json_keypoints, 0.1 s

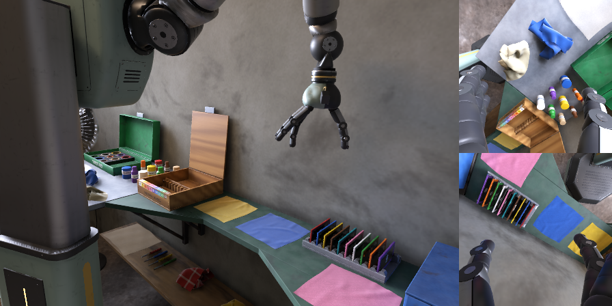R 236 -557 308, 0 0 -100, -20 98 0, 113, tips 0 -69 147, 23 100 131, 0 62 150, -23 100 131. L 368 372 303, -1 0 -100, 97 25 -1, 126, tips 0 76 145, 23 -74 147, 0 -74 147, -23 -74 147. Base. Camera -543 -585 454, 92 32 -24, 33 -94 2
{"right": {"points": [235.8, -556.6, 427.8, 249.1, -622.0, 307.8, 222.4, -491.5, 307.7], "thumb": [0.0, -68.6, 147.1], "index": [23.0, 100.0, 131.0], "middle": [0.0, 62.3, 150.0], "ring": [-23.0, 100.0, 131.0]}, "left": {"points": [368.4, 371.7, 423.1, 438.2, 390.2, 302.5, 296.8, 353.2, 303.6], "thumb": [0.0, 75.7, 144.9], "index": [23.0, -74.1, 146.5], "middle": [0.0, -74.1, 146.5], "ring": [-23.0, -74.1, 146.5]}, "base": [0.0, 0.0, 0.000]}

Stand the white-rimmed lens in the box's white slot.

{"right": {"points": [231.2, -576.8, 408.1, 251.5, -632.8, 288.1, 210.6, -521.0, 288.1], "thumb": [0.0, -58.6, 149.1], "index": [23.0, 96.1, 134.0], "middle": [0.0, 48.3, 152.0], "ring": [-23.0, 96.0, 134.0]}, "left": {"points": [368.6, 371.3, 423.1, 438.4, 390.0, 302.6, 297.1, 352.9, 303.6]}, "base": [0.1, -0.2, 0.000]}
